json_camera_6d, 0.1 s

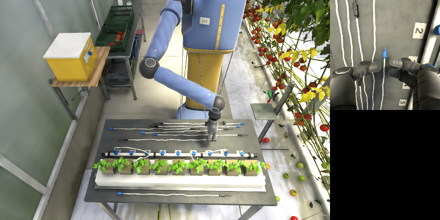R 310 177 1424, 4 64 77, -2 77 -64, 16, tips 0 -20 159, 15 19 160, -15 19 160. Base. Camera 2056, -4 -64 -77
{"arm": {"position": [0.310, 0.177, 1.424], "rotation": [0.999, -0.007, -0.040, -0.021, 0.768, -0.640], "gripper": 0.016, "thumb": [0.000, -0.020, 0.159], "index": [0.015, 0.019, 0.160], "middle": [-0.015, 0.019, 0.160]}, "base": [0.000, 0.000, 0.000]}

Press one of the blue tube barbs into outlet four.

{"arm": {"position": [0.310, 0.179, 1.426], "rotation": [0.999, -0.009, -0.040, -0.019, 0.766, -0.642], "gripper": 0.016, "thumb": [0.000, -0.020, 0.159], "index": [0.015, 0.019, 0.160], "middle": [-0.015, 0.019, 0.160]}, "base": [0.000, 0.000, 0.000]}
